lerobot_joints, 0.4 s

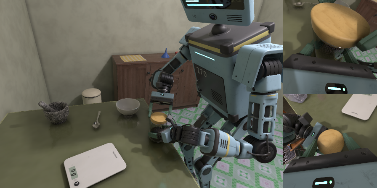R joints 64 13 -64 115 -149 68 20, 432 117 912, 38 67 -64, 86 -51 -1, 83. L joints 21 22 -10 114 -110 64 -53, 432 113 822, 34 -82 -45, -92 -39 0, 85. Torso joints 436. Camera 718 736 1374, -26 -85 -45, -96 28 3
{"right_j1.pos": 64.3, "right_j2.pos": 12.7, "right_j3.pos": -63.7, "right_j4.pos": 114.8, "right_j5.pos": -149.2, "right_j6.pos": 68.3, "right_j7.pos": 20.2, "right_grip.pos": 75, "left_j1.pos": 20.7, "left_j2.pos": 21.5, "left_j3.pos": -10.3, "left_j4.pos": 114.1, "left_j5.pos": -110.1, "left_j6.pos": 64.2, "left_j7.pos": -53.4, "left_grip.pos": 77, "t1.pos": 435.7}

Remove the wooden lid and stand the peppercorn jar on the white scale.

{"right_j1.pos": 68.6, "right_j2.pos": 15.3, "right_j3.pos": -63.7, "right_j4.pos": 111.7, "right_j5.pos": -133.7, "right_j6.pos": 62.9, "right_j7.pos": 6.7, "right_grip.pos": 67, "left_j1.pos": 21.4, "left_j2.pos": 21.9, "left_j3.pos": -10.4, "left_j4.pos": 113.2, "left_j5.pos": -108.0, "left_j6.pos": 65.2, "left_j7.pos": -55.2, "left_grip.pos": 68, "t1.pos": 435.8}
